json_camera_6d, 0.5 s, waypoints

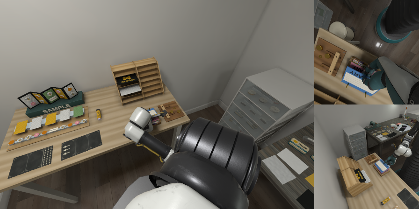R -56 86 773, -12 -31 94, 20 92 33, 0, tips 15 40 124, 24 53 125, 6 52 125, -10 43 56, -22 42 51. Base. Head -55 48. Camera 710, 0 -67 -74
{"arm": {"position": [-0.056, 0.086, 0.773], "rotation": [0.973, -0.226, 0.046, 0.199, 0.923, 0.330], "gripper": 0.000, "thumb": [0.015, 0.040, 0.124], "index": [0.024, 0.053, 0.125], "middle": [0.006, 0.052, 0.125], "ring": [-0.010, 0.043, 0.056], "little": [-0.022, 0.042, 0.051]}, "base": [0.000, 0.000, 0.000], "head": [-0.956, 0.836]}

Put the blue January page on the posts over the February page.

{"arm": {"position": [-0.046, 0.094, 0.751], "rotation": [0.973, -0.226, 0.046, 0.199, 0.923, 0.330], "gripper": 0.013, "thumb": [0.015, 0.032, 0.124], "index": [0.024, 0.062, 0.125], "middle": [0.006, 0.061, 0.125], "ring": [-0.010, 0.041, 0.058], "little": [-0.022, 0.041, 0.054]}, "base": [0.000, 0.000, 0.000], "head": [-0.955, 0.836]}
